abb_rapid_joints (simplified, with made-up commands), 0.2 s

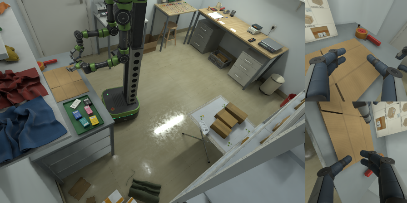R joints -6 -12 106 15 -91 -6, 470 -111 150, 63 34 -70, 74 0 67, 20, tips 0 -19 145, 12 18 146, -12 18 146. L joints -7 -9 85 79 -62 11, 523 21 161, 79 -45 -41, -47 -88 7, 51, tips 0 35 146, 12 -33 147, -12 -33 147. Torso joints 801. Base. Camera 453 1431 1333, -36 -52 -77, -91 39 16
T_ROB_R: MoveAbsJ [-6.4,-12.0,105.7,15.0,-91.3,-6.0], v10, fine, tool0;
T_ROB_R: g_MoveTo 19.6;
T_ROB_R: Set_thumb [0.0,-18.9,145.4];
T_ROB_R: Set_index [11.5,17.8,146.2];
T_ROB_R: Set_middle [-11.5,17.8,146.2];
T_ROB_L: MoveAbsJ [-7.1,-9.1,85.1,79.4,-61.9,11.4], v10, fine, tool0;
T_ROB_L: g_MoveTo 50.7;
T_ROB_L: Set_thumb [0.0,34.8,145.8];
T_ROB_L: Set_index [11.5,-33.0,146.8];
T_ROB_L: Set_middle [-11.5,-33.0,146.8];
Set_torso [801.4];
Set_base [0.0,0.0,0.0];

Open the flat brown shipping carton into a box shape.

T_ROB_R: MoveAbsJ [-6.2,-12.3,106.0,15.0,-91.8,-6.4], v20, fine, tool0;
T_ROB_R: g_MoveTo 20.1;
T_ROB_R: Set_thumb [0.0,-19.2,145.5];
T_ROB_R: Set_index [11.5,18.1,146.3];
T_ROB_R: Set_middle [-11.5,18.1,146.3];
T_ROB_L: MoveAbsJ [-7.4,-9.6,85.0,80.8,-61.7,10.7], v40, fine, tool0;
T_ROB_L: g_MoveTo 41.7;
T_ROB_L: Set_thumb [0.0,29.8,145.8];
T_ROB_L: Set_index [11.5,-28.0,146.8];
T_ROB_L: Set_middle [-11.5,-28.0,146.8];
